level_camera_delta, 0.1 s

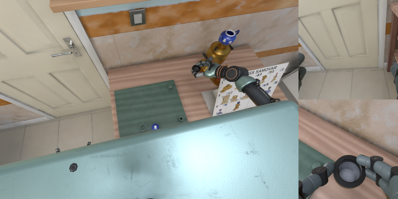R 279 634 486, -44 64 63, 71 -18 68, 38, tips 0 -29 145, 12 20 145, -12 32 147. L -409 763 52, -40 42 82, 91 30 29, 126, tips 0 75 145, 12 -74 147, -12 -74 147. Base. Camera 867, 0 91 41, 100 0 0

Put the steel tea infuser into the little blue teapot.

R518463534500507500485t500507498i500501500m500489498 L500500500 B500500500
